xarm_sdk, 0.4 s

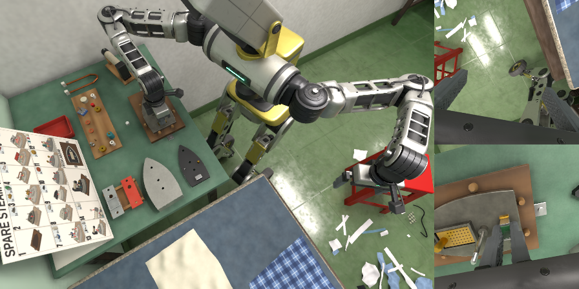R 321 -180 54, 7 -2 -100, 26 97 0, 12. L 89 479 146, 0 0 -100, 57 -82 0, 110. Base. Camera 514 327 863, -30 -31 -90, -70 71 -1
right.set_servo_cartesian([320.9, -180.5, 53.8, -179.8, 4.0, 164.9])
right.set_gripper_position(91)
left.set_servo_cartesian([89.4, 479.1, 146.4, 179.9, 0.1, 35.0])
left.set_gripper_position(850)
base.move(0.0, 0.0, 0.0)

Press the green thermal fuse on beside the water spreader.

right.set_servo_cartesian([320.9, -180.4, 46.7, -179.8, 4.0, 164.9])
right.set_gripper_position(0)
left.set_servo_cartesian([89.5, 479.1, 146.6, 180.0, 0.1, 35.0])
base.move(-0.2, 0.0, 0.0)
